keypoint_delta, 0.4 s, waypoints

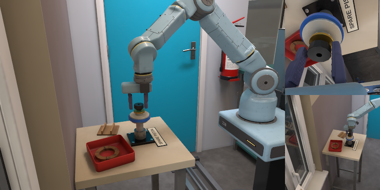R -5 303 786, 0 100 0, 100 0 10, 43. Camera 442, -1 32 95, 100 4 0

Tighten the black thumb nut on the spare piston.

R492501515534499467465500529
